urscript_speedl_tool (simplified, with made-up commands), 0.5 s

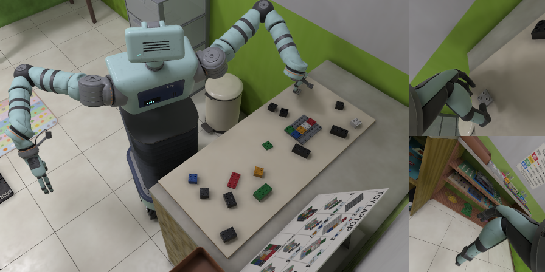R -576 1068 603, 0 100 0, 41 0 -91, 81, tips 13 -10 103, 18 89 104, 3 90 105. L 417 1037 1048, 0 100 0, -56 0 -83, 27, tips 13 -12 91, 13 -66 91, 6 -36 62. Base. Camera 1892, 0 80 60, 100 0 0

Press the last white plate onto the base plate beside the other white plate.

right: speedl(in_tool([0.000, 0.000, 0.000, 0.00, 0.00, 0.00]), a=5)
right: rq_move(0)
right: set_thumb([0.000, 0.000, 0.000])
right: set_index([0.000, 0.000, 0.000])
right: set_middle([0.000, 0.000, 0.000])
left: speedl(in_tool([-0.006, -0.002, 0.023, 0.00, 0.00, 0.00]), a=5)
left: rq_move(175)
left: set_thumb([0.000, -0.002, 0.000])
left: set_index([0.000, 0.002, 0.000])
left: set_middle([0.000, 0.000, 0.000])
set_base([0.000, 0.000, 0.000])
